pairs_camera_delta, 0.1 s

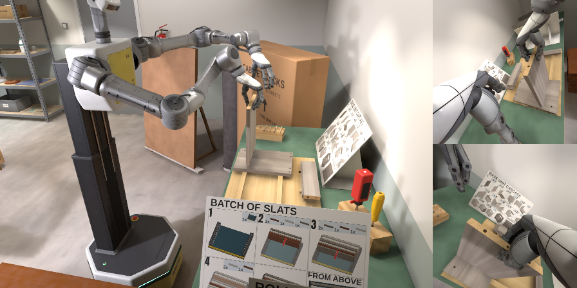R 153 -172 1352, -3 88 48, 97 13 -19, 10, tips 17 41 133, 25 67 135, 7 67 135, -12 67 131. L 211 -298 1514, -2 91 41, -56 -35 76, 104, tips 9 10 133, 25 -111 135, 7 -113 135, -11 -113 131. Base. Camera 1509, -3 -89 -45

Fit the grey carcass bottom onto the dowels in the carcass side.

R: position x=+0 y=-1 z=+0 rotation rx=+0.0 ry=+0.0 rz=-0.1 grip=-10 thumb thumb_x=-2 thumb_y=+42 thumb_z=-24 index index_x=-5 index_y=-30 index_z=-15 middle middle_x=-1 middle_y=-16 middle_z=-9 ring ring_x=+0 ring_y=-7 ring_z=-2 | L: position x=+0 y=+0 z=+0 thumb thumb_x=+0 thumb_y=+0 thumb_z=+0 index index_x=+0 index_y=-1 index_z=+0 middle middle_x=+0 middle_y=+0 middle_z=+0 | base forward=+0 left=+0 turn_left=+0.0
